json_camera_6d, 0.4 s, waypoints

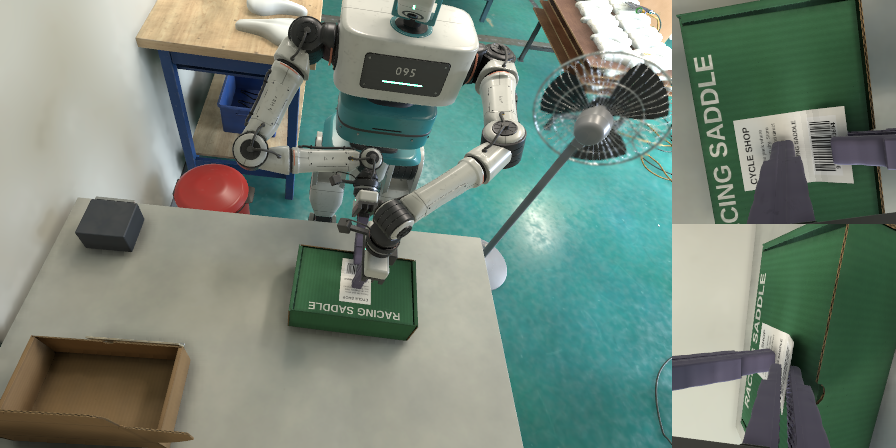R 56 91 1013, -12 98 -15, -8 14 99, 7. L 52 142 979, -23 58 78, 7 -79 61, 0. Base. Camera 1781, 12 -57 -81
{"right": {"position": [0.056, 0.091, 1.013], "rotation": [-0.990, -0.127, -0.060, -0.078, 0.137, 0.988], "gripper": 0.007}, "left": {"position": [0.052, 0.142, 0.979], "rotation": [-0.971, -0.199, -0.137, 0.075, -0.787, 0.613], "gripper": 0.000}, "base": [0.000, 0.000, 0.000]}

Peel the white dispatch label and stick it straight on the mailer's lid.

{"right": {"position": [0.059, 0.070, 1.010], "rotation": [-0.990, -0.127, -0.064, -0.065, 0.008, 0.998], "gripper": 0.009}, "left": {"position": [0.052, 0.145, 0.983], "rotation": [-0.970, -0.200, -0.137, 0.076, -0.788, 0.611], "gripper": 0.000}, "base": [0.000, 0.000, 0.000]}
